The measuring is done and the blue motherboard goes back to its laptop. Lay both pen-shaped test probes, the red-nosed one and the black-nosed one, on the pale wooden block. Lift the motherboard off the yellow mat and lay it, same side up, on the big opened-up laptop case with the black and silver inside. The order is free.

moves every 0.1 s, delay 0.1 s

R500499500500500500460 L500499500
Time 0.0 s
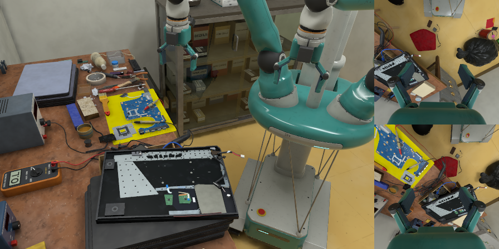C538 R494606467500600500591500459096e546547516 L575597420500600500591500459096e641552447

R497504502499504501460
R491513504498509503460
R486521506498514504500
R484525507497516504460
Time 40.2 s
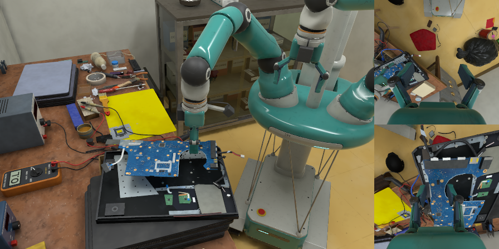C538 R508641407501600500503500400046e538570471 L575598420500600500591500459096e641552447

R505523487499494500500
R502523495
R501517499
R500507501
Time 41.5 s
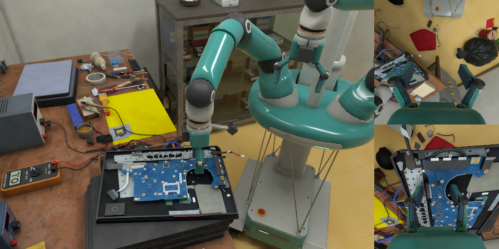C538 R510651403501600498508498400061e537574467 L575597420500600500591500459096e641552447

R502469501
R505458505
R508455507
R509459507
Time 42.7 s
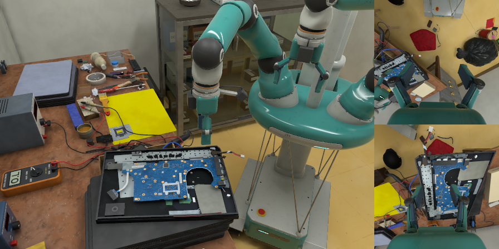C538 R513627406501600498508498400061e542565473 L575597420500600500591500459096e641552447

hold
hold
hold
hold
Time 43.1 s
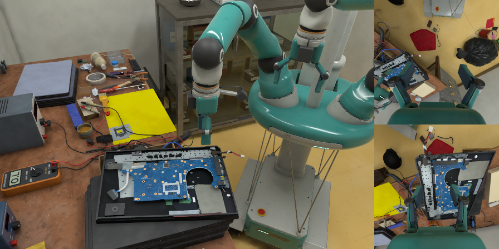C538 R513627406501600498508498400061e542565473 L575597420500600500591500459096e641552447

done
